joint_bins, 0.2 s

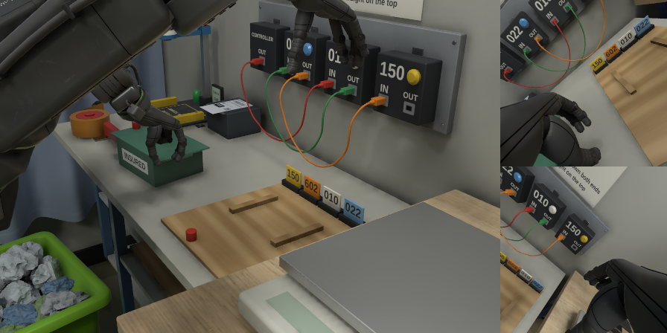R joints 138 41 -118 102 94 -68 58, 544 -168 345, 0 0 -100, 100 0 0, 81, tips 13 -10 103, 18 89 104, 3 90 105, -11 90 102, -24 88 86. L joints 112 45 -123 139 50 -78 111, 421 143 112, 0 0 -100, -99 -15 0, 30, tips 13 -18 104, 20 -60 106, 5 -60 105, -8 -34 55, -17 -33 50. Torso joints 690. Base. Camera 75 -754 512, 47 79 -40, 86 -52 -1

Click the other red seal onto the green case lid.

128 128 128 129 128 128 128 255 128 128 128 128 128 128 128 128 128 128 128 128 128 128 128 134 79 120 116 138 132 165 93 128 128 128 128 128 128 128 128 128 128 128 128 128 128 128 129 128 128 128
